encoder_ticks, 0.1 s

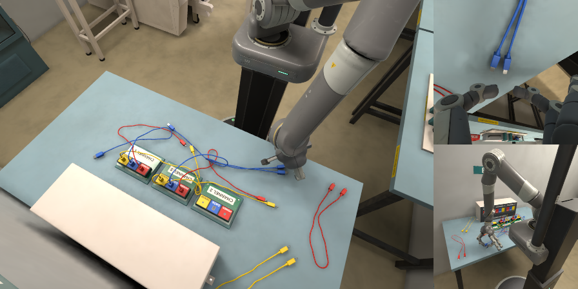R joints -49 48 -22 129 -96 -46 -65, 316 245 44, -29 23 -93, -76 -65 8, 26, tips 0 -26 157, 30 125 157, 0 24 160, -30 125 157. Torso joints 902. Base. Camera 778 136 839, -44 -20 -87, -43 90 1
1485,2588,1795,3516,959,1529,1308,26,0,-26,157,30,125,157,0,24,160,-30,125,157,902,0,0,2048

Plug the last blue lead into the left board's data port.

1578,2657,1840,3448,955,1405,1277,26,0,-26,158,30,125,157,0,24,160,-30,125,157,902,0,0,2048
